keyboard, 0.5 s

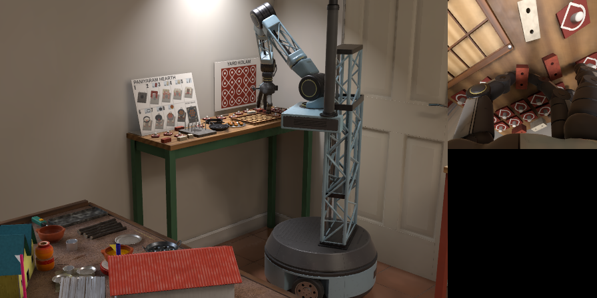R 267 742 3806, -1 100 4, -19 -4 98, 21, tips 0 -24 176, 30 107 170, 0 20 178, -30 107 170. Base. Camera 770, 0 25 97, 100 0 0

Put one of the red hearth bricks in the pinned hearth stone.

> a63 r21 s84 e10 x15
